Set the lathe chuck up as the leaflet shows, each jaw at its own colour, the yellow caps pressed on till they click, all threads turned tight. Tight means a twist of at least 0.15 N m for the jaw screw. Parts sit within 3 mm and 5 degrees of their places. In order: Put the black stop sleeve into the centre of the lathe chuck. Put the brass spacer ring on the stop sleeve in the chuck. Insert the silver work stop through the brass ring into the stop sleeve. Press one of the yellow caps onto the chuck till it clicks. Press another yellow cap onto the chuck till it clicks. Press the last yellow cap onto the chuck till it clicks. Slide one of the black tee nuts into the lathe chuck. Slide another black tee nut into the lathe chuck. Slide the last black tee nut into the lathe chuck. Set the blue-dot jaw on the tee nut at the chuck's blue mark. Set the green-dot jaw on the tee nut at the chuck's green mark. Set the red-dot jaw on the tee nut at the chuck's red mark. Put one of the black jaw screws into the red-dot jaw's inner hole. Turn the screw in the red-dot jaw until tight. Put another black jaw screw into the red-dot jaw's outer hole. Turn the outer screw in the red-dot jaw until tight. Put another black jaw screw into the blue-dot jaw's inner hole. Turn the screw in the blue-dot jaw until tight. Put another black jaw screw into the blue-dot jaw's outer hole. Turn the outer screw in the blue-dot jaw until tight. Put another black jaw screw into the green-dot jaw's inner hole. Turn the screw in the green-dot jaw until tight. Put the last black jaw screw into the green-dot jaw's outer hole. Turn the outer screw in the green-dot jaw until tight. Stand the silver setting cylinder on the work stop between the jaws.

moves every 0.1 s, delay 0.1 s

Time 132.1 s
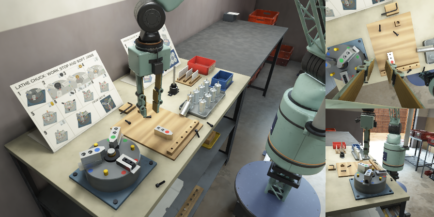C536 R492635431498600499577502564042e581473451

R523546515502478497500
R511537507501487498500
R504526503
R501511501
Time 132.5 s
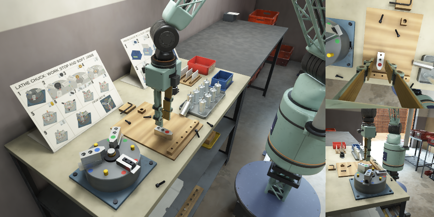C536 R500652436500600499556501583042e574477451

R500504500
hold
hold
hold
